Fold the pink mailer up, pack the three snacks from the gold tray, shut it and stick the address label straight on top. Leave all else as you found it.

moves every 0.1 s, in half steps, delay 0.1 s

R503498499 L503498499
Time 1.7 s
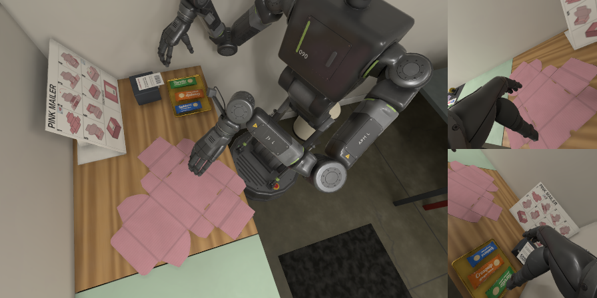C565 R461659419500600500422500437096t515488623i521606624m504606625r487607622l472604602e510674463 L491667318500600500578500563096t515512623i521394624m504394625r487393622l472396602e575648298

Lt507496501i500497499m500499500
Lt537474501i501491496m500491499r500496499
Lt557443487i503475486m500478495r499487495l497496497
Lt549419466i505470479m500462483r497472485l494491493
Lt509414453i504473478m500465480r496470480l490484486
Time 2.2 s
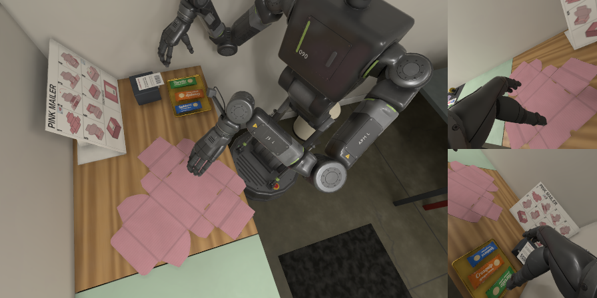C565 R461659419500600500422500437096t515488623i521606624m504606625r487607622l472604602e510674463 L491667318500600500578500563081t566473618i523378616m504377622r487383618l470394602e575648298

Lt485441465i503485485m500479484l491484485
Lt480470482i501495495m500492492r498491492l495493493
Lt489491495i499500500m500500499l498498497
Lt495506506i493523517m500525515r500511509l499501501
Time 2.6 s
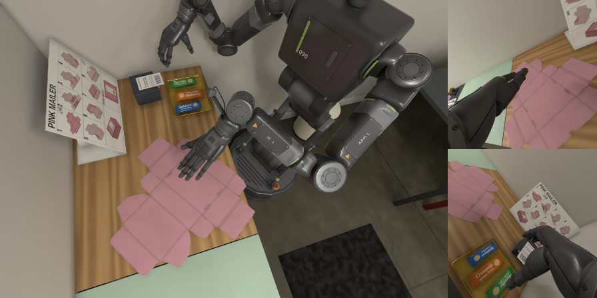C565 R461659419500600500422500437096t515488623i521606624m504606625r487607622l472604602e510674463 L491667318500600500578500563028t560399576i526361603m504350606r483357600l462382591e575648298

Lt492521512i491557526m500575515r502552521l502523512
Lt483535511i493577518m502599479r506591498l510562506
Lt472543500i498559504m502571454r507584458l515574476
Lt473535494i500530497m503529460r504545450l511549456
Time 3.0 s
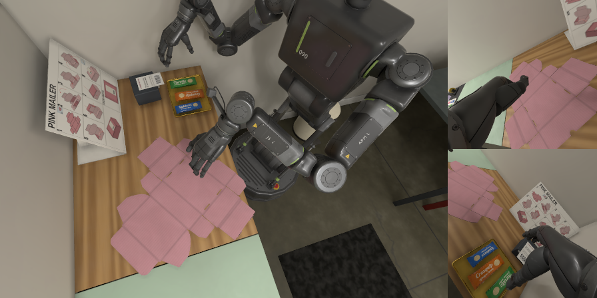C565 R461659419500600500422500437096t515488623i521606624m504606625r487607622l472604602e510674463 L491667318500600500578500563000t545425588i516430629m504444606r488435612l469430603e575648298

Lt482522495l507516468
Lt492509497i500503499m500502493r500501492l503501488
Lt496503497i501503499m500500495r500500495l501500495
Rt507504501i500503499m500501500 Lt497502498i501504499
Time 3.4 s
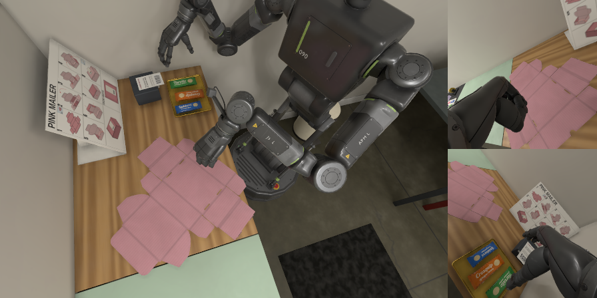C565 R461659419500600500422500437096t515488623i521606624m504606625r487607622l472604602e510674463 L491667318500600500578500563000t523454582i517449625m506457575r490460568l478462562e575648298

Rt537527501i501509496m500509499r500504499
Rt557557487i503525486m500522495r499513495l497504497 Lt499501499
Rt549581466i505530479m500538483r497528485l494509493
Rt509586453i504527478m500534480r496530480l490516486 Li500501500
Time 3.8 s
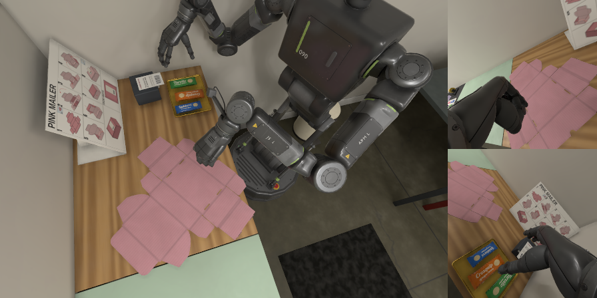C565 R461659419500600500422500437081t566527618i523622616m504624622r487616618l470606602e510674463 L491667318500600500578500563000t521456580i517451625m506456574r490460566l478462560e575648298

Rt485559465i503515485m501521484l491516485
Ri501505495m501508492r498509492l495507493
Rt488508497i499500500m500501499l498502497
Rt495494506i493477517m499479514r500489509l499499501
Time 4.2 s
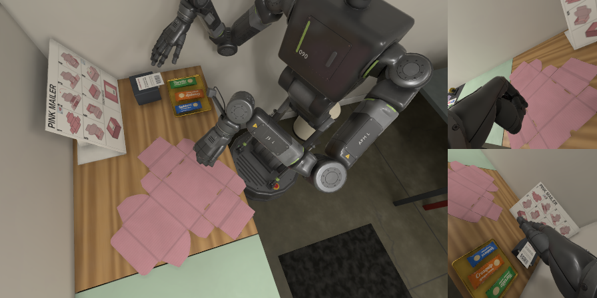C565 R461659419500600500422500437031t562600576i526639602m505652603r483643600l462619591e510674463 L491667318500600500578500563000t521456580i517452625m506456574r490460566l478462560e575648298

Rt492479512i491443526m499426519r502449521l502477512
Rt483465511i493423518m501400484r505410499l510438506
Rt471457500i498441504m503423455r506417459l515426476
Rt474465493i500469497m502468456r506454447l511451456
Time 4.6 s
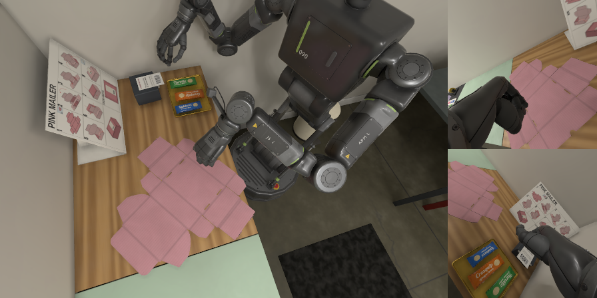C565 R461659419500600500422500437000t545575589i516570629m505558608r486565612l469570603e510674463 L491667318500600500578500563000t521456580i517452625m506456574r490460566l478462560e575648298

Ri500491498l507484468
Rt492493495i500497499m500499494l503499488
Rt497498498i501496499l501500495
Rt498498500i501496499 B500504497
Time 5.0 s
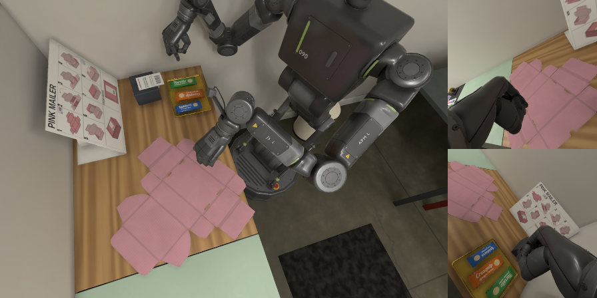C565 R461659419500600500422500437000t524546581i517551626m506543575r490540567l478538563e510674463 L491667318500600500578500563000t521456580i517452625m506456574r490460566l478462560e575648298

Rt498498499 B501513488
B503526476
B504539465
B506550456
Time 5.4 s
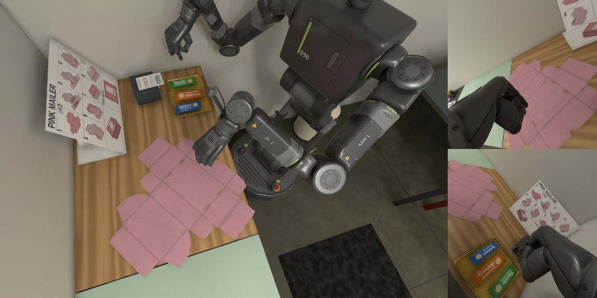C565 R465659420501600499419500441000t522544580i517549625m506543575r490540566l478538560e519674460 L490667318500600499581500559000t521456580i517452625m506456574r490460566l478462560e575648291

B507558449
B508562444
B508564442
B509563443
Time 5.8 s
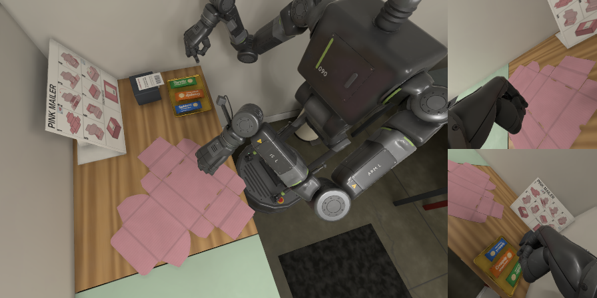C565 R484658415500600500411500454000t521544580i517548625m506543575r490540566l478538560e543674448 L493667311500600500589500546000t521456580i517452625m506456574r490460566l478462560e571648273

B508559446
B507552453
B505543461
B503532472
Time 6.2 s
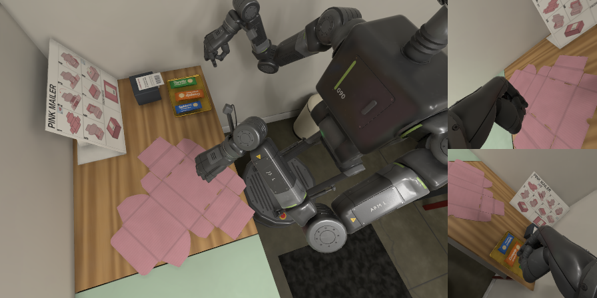C565 R499658410500600500405500468000t521544580i517548625m506543575r490540566l478538560e562674434 L493667305500600500595500532000t521456580i517452625m506456574r490460566l478462560e564648257

B502519483
hold
hold
hold
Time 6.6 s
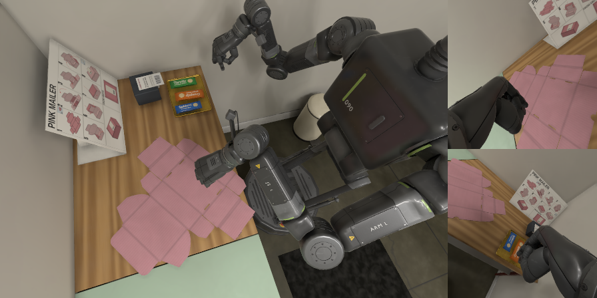C565 R503659409500600500404500472000t521544580i517548625m506543575r490540566l478538560e566674431 L492667304500600500596500528000t521456580i517452625m506456574r490460566l478462560e562648254

hold
hold
hold
hold
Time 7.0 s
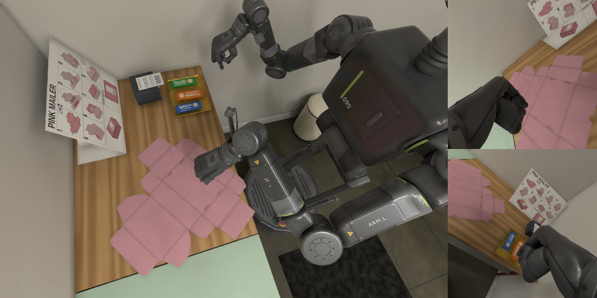C565 R503659409500600500404500472000t521544580i517548625m506543575r490540566l478538560e565674431 L492667304500600500596500528000t521456580i517452625m506456574r490460566l478462560e563648254

hold
hold
hold
hold
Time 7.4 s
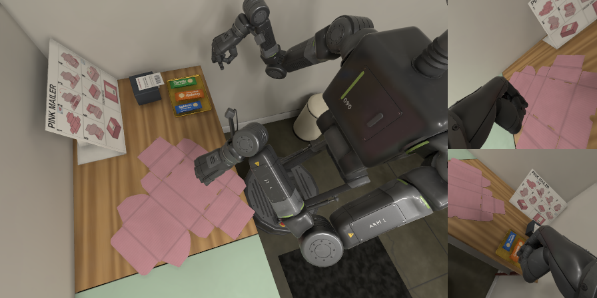C565 R503659409500600500404500472000t521544580i517548625m506543575r490540566l478538560e565674431 L492667305500600500596500528000t521456580i517452625m506456574r490460566l478462560e563648254

R502504496e504502512 L502506496e502518508
R502518498e509510526 L502520498e505548520
R502536500e513524532 L502538500e507572528
R502550500e517532532 L502550500e509580530
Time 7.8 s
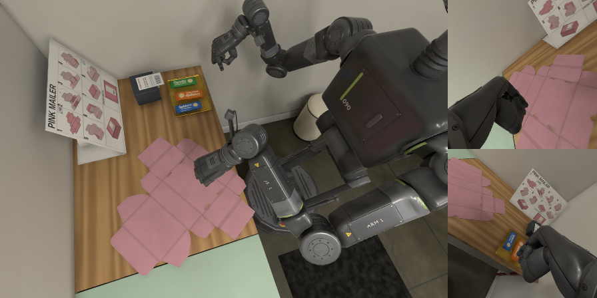C565 R503663409500600500404500472000t521544580i517548625m506543575r490540566l478538560e567677435 L492672304500600500596500528000t521456580i517452625m506456574r490460566l478462560e564656257

R502554498500500500500e519534530 L502554498e509582528
R502548498e515532526 L502550498500500500500e507574526
R502540498e509530524 L502542498e503566522
R502536498e505528524 L502538498e501562522
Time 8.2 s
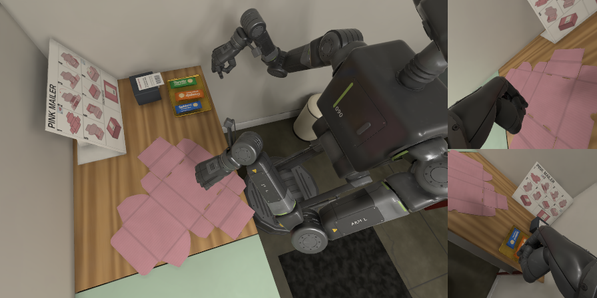C565 R503674409500600500404500472000t521544580i517548625m506543575r490540566l478538560e570683441 L492682304500600500596500528000t521456580i517452625m506456574r490460566l478462560e565672262

R502534498e503526526 L502534498e499564526
R502522498e497516528 L502520500e495556530
R502504498e499500524 Le497532524
Re502494512
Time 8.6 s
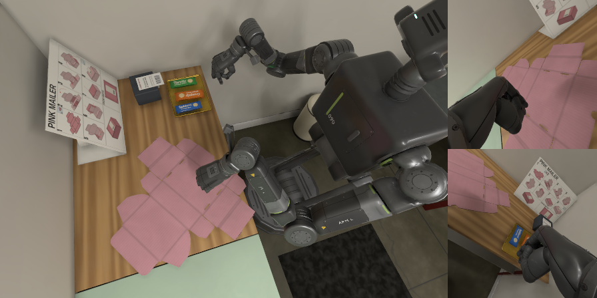C565 R503679409500600500404500472000t521544580i517548625m506543575r490540566l478538560e570687446 L492688304500600500596500528000t521456580i517452625m506456574r490460566l478462560e565683268

hold
hold
hold
R471508467498498506500e492484514 L506504482500502504500e509502474
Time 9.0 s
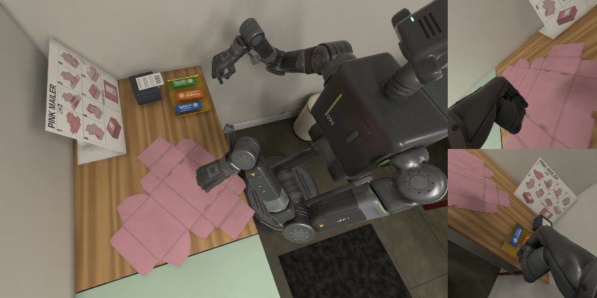C565 R503679409500600500404500472000t521544580i517548625m506543575r490540566l478538560e570686447 L492687304500600500596500528000t521456580i517452625m506456574r490460566l478462560e565683268

R440516436494494512500e474484505 L509508464498506508500e519500445
R428518420494492514500 L511512454498508508500e524496431
R428518418492494516500 L509512456500506508500e526494435
R428518418492494516500 L511512458500506508500e531500445
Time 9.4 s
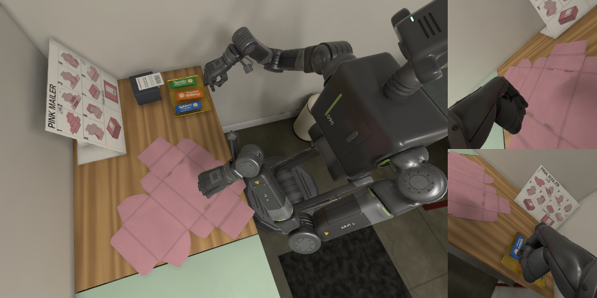C565 R489683394492600496406491468000t521544580i517548625m506543575r490540566l478538560e563685444 L494690296495600499597505524000t521456580i517452625m506456574r490460566l478462560e570683255

R430520420492492516500 L511512458498506508500
R430518420492492516500 L511510458498508508500
R428518420492494516500 L511510458500508508500
R428518418492494518500 L511512458500506508500
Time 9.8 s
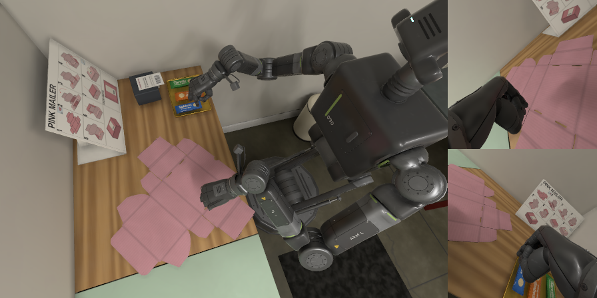C565 R476686380483598491409481464000t521544580i517548625m506543575r490540566l478538560e554689433 L495692289489599498598511519000t521456580i517452625m506456574r490460566l478462560e577684246

R430520418494492518500 L513512458498506508500
R430518418494492516500 L513510458498506510500
R428518418492494516500 L513512458500508510500
R428518418492494516500 L511512458500508508500
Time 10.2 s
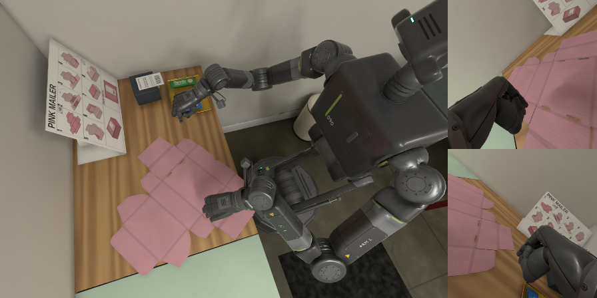C565 R458691361472595485414468461000t521544580i517548625m506543575r490540566l478538560e546691419 L497695279482598498597518514000t521456580i517452625m506456574r490460566l478462560e587686239

R430518420492492518500 L511510456498506508500
R430516420492492518500 L511510458498506508500
R428518420492494516500 L511510458498506508500
R428518420492494516500 L511512458498506508500
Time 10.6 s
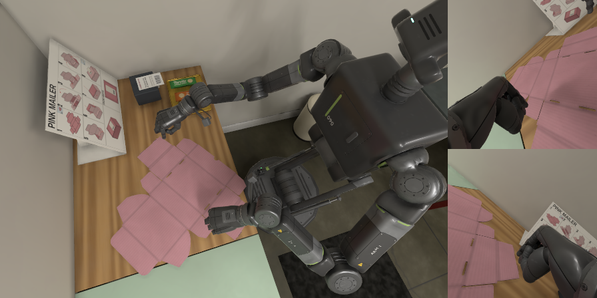C565 R444695346464591479419459458000t521544580i517548625m506543575r490540566l478538560e540690406 L499697271477597498597523510000t521456580i517452625m506456574r490460566l478462560e596685233

R428518420492494518500 L513512458500506510500
R430518420494494518500 L513510460500508510500
R434520424494494516500 L511514464498508508500e541486471
R455532445496494512500 L507528476498504506500
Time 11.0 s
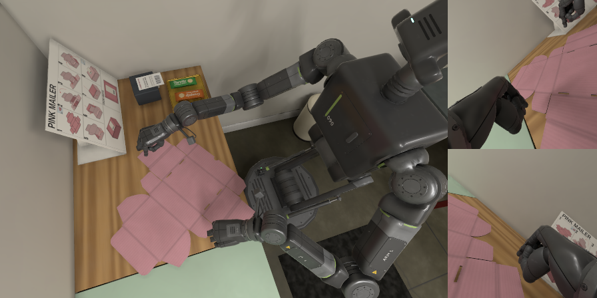C565 R429700329456586473426448457000t521544580i517548625m506543575r490540566l478538560e532684391 L501700262471596499596529505000t521456580i517452625m506456574r490460566l478462560e605683226

R479548469 L504546492
R502560488 L502560508
R510560498498500500500 L500562516
R510540502 L500540512
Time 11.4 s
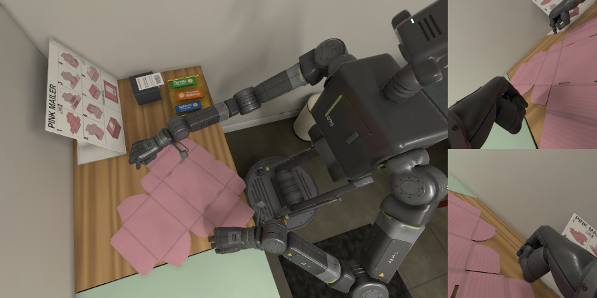C565 R425712323453584471429445456000t521544580i517548625m506543575r490540566l478538560e531684387 L501712261469595499595531503000t521456580i517452625m506456574r490460566l478462560e609687229

R506514502 L500514506
hold
R502498502 L502498502500502500500
hold
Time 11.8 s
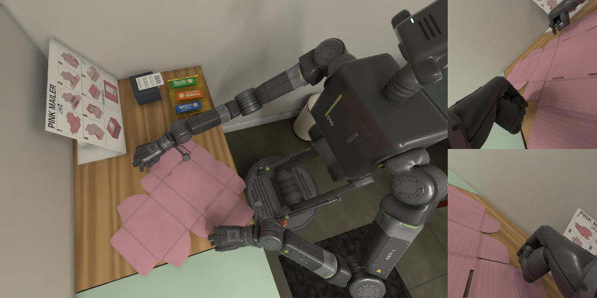C565 R426714323453584471429445456000t521544580i517548625m506543575r490540566l478538560e532684387 L501714262469595499595531503000t521456580i517452625m506456574r490460566l478462560e610688229

hold
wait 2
R502496502 L502496500
L502494500
R502496502
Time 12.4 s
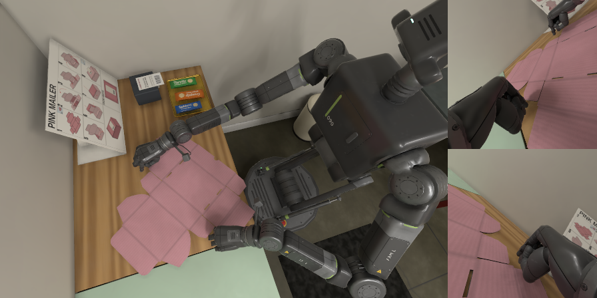C565 R426714323454584471429445456000t521544580i517548625m506543575r490540566l478538560e532684388 L501714262469595499595531503000t521456580i517452625m506456574r490460566l478462560e610687229

hold
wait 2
R502500500 L502500502
R502504502 L502506504
R502508502 L502510504
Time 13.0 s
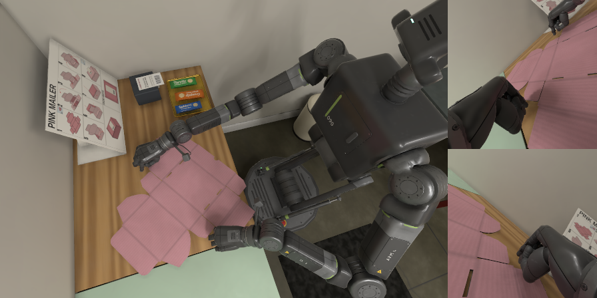C565 R426715323454584471429445456000t521544580i517548625m506543575r490540566l478538560e532684388 L501715262469595499595531503000t521456580i517452625m506456574r490460566l478462560e610688229

R502510502502500500500 L500510502
R502510500 L500510500
R500508500500500500500 L502510502
R500508502 L502510502
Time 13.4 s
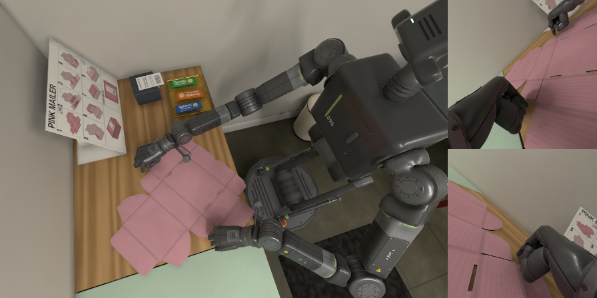C565 R426717323454584472429446456000t521544580i517548625m506543575r490540566l478538560e532684387 L501717262469595499595531503000t521456580i517452625m506456574r490460566l478462560e610688230

R502508504 L502508502
R502496502 L502498502
hold
hold
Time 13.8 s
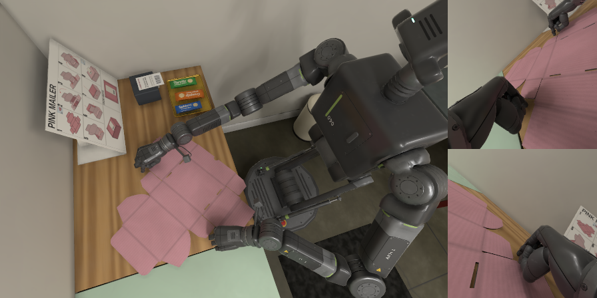C565 R426717323454584472429446456000t521544580i517549625m506543575r490540566l478538560e532684387 L501717262469595499595531503000t521456580i517452625m506456574r490460566l478462560e610689230

hold
hold
hold
R514500504502500496500 L500500514500498502500
R530500507504500494500 L499502524
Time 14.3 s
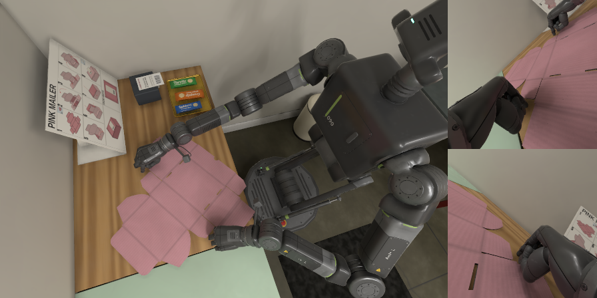C565 R427717323455585472428447455000t521544580i517548625m506543575r490540566l478538560e532685387 L501717263469595499595531503000t521456580i517452625m506456574r490460566l478462560e610689231

R544498517506500490500 L503502522i500501500
R553498525508500488500 L508502510
R557498531508500486500 L514500500
R557498533508500486500i500498499 L516500492
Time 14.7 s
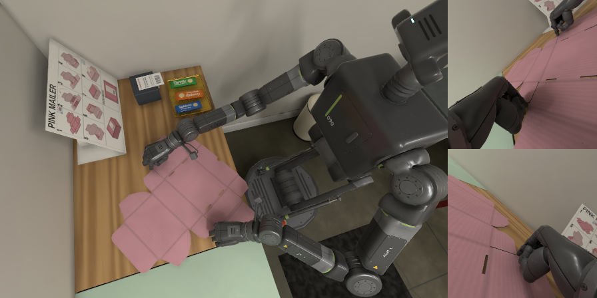C565 R437717328462589476424455453000t521544580i517549625m506543575r490540566l478538560e539691393 L502717265468595499595532504000t521456580i517453624m506456574r490460566l478462560e611690232

R559498532508500488500 L516500490
R559498530508500488500 L516500492
R559498530508498490500i500498499 L514500494i499500500
R559498530506498490500i500496499 L514500494
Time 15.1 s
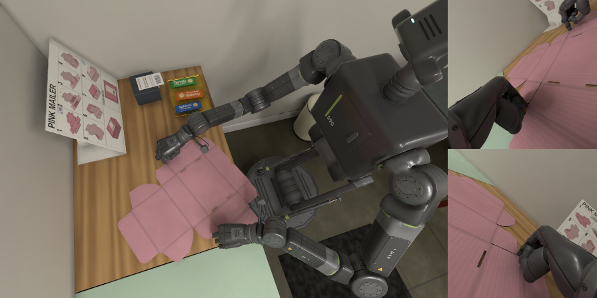C565 R449717335469593481421464451000t521544580i517548624m506543575r490540566l478538560e545696400 L505717263468595499595532504000t521456580i517453624m506456574r490460566l478462560e614689230

R561500530504500492500i500497499 L514502496i499499500
R561500530504500492500 L514502496
R563500528i500498499 L512500496
R563500526 L512500498
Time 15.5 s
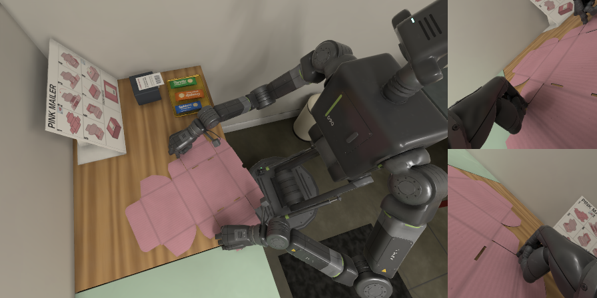C565 R462717341474595484419469450000t521544580i518545624m506543575r490540566l478538560e553699408 L507717262468595499595532504000t521456580i517453624m506456574r490460566l478462560e616689229

R561500524 L512500500i499498501
R561500526 L512500502
R553500523i499501500 L510500502
R542500517 L508502500i500502499
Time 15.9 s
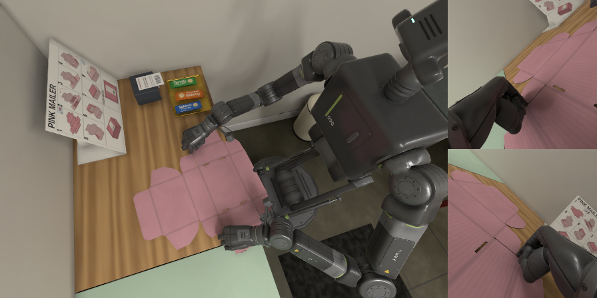C565 R475717346474595484419469450000t521544580i518545624m506543575r490540566l478538560e563702416 L510717262468595499595532504000t521456580i517449625m506456574r490460566l478462560e618689229

R532500513i499502501 L506502502i500502499
R528496511 L506498500
R514476514500498500500i499502501 L504480486500504498500i500502500
R502452516500494500500i499502501 L499456468500510500500i500503499
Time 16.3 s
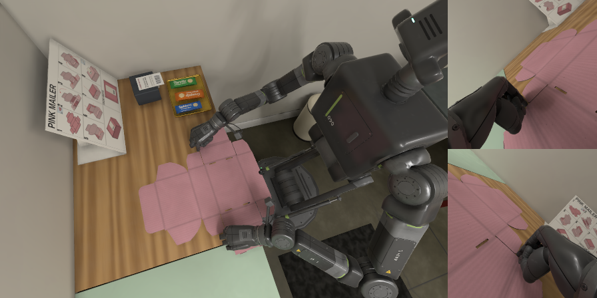C565 R480714349474595483420469449000t521544580i517547624m506543575r490540566l478538560e567702419 L511715260469595499595531502000t521456580i517450625m506456574r490460566l478462560e619687227

R508432518500486500500i500501500 L499436452500524500500i500504499
R526428515500480500500 L502434442500534500500i500502500
R560448494502476498500 L510450440500538500500
R589476470502476498500 L517474448500540500500
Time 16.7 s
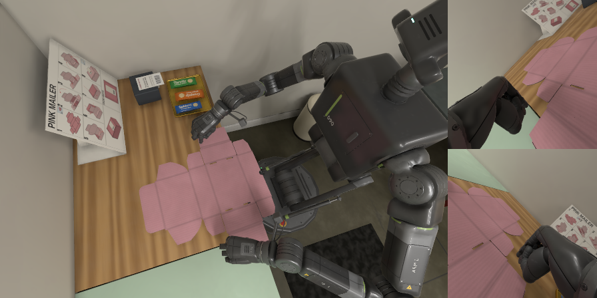C565 R486703351476595481427469439000t521544580i518546624m506543575r490540566l478538560e563697427 L511705251469595505593531482000t521456580i517454624m506456574r490460566l478462560e621669214

R611498449502478498500i500502501 L521492451500540500500
R620508441502478498500 L523502451502538500500
R622512437502478496500 L523506453502536500500
R622512437502478496500 L523506455500536500500
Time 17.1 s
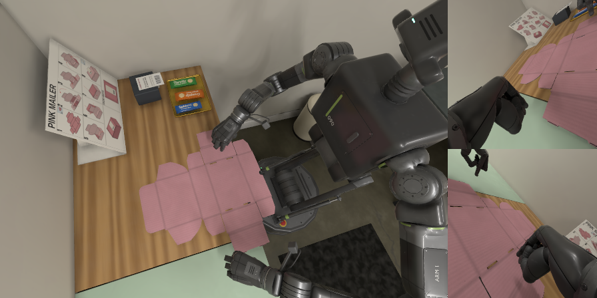C565 R511704339481596479437471428000t521544580i518547624m506543575r490540566l478538560e571701426 L516705241472595513585531458000t521456580i517454624m506456574r490460566l478462560e624657208

R622510437502478498500 L523506461500538500500
R622510439502478498500 L521504461500540500500
R620512439502478496500 L521504461500540500500
R613510443502478496500 L519504463500536500500
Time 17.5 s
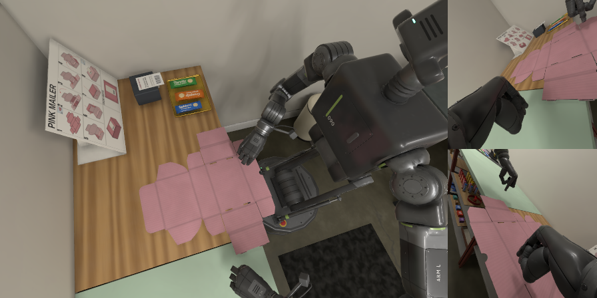C565 R538706325485596478449474418000t521544580i518548625m506543575r490540566l478538560e580706419 L521706232477595521570531436000t521456580i517454624m506456574r490460566l478462560e623659209

R571506464 L511502478500524500500
R526502487
hold
R496498504
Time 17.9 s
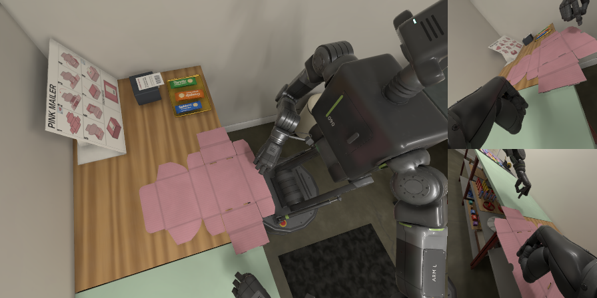C565 R547707320488597478453474415000t521544580i518548625m506543575r490540566l478538560e584707415 L523706229479595523563531429000t521456580i517454624m506456574r490460566l478462560e621661209

hold
R498498502500498500500
hold
L498502502
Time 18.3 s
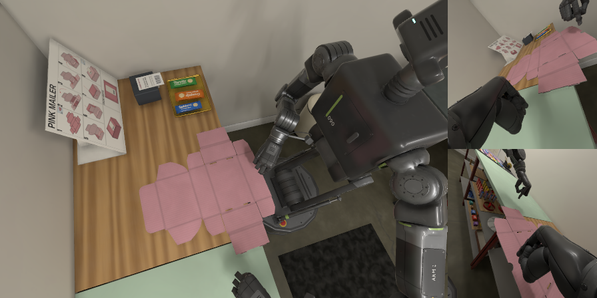C565 R547707320488597478454474415000t521544580i518548625m506543575r490540566l478538560e583707416 L523706229479595523563531429000t521456580i517454624m506456574r490460566l478462560e621661209

hold
hold
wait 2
Lt506494504i498484504m500500505r500500501
Lt520480508i498450503m498489532r500501516l500500506
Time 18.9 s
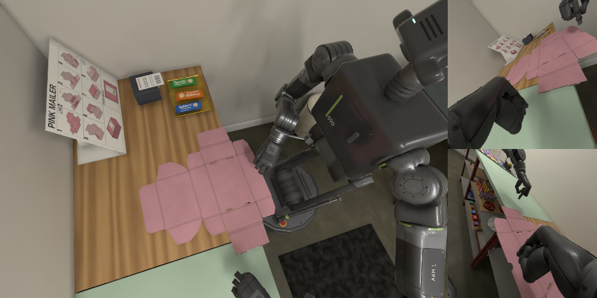C565 R547707320488597478454474415000t521544580i518548625m506543575r490540566l478538560e583707416 L523707229479595523563531429000t521456580i517453624m506456574r490460566l478462560e621661210

Lt530466506i503423488m497446551r497475548l496492530
Lt529458497i510427473m498403527r493423546l486455543
Lt516459484i509453471m500405492r493403515l480424522
Li507478480r496428486l485432497
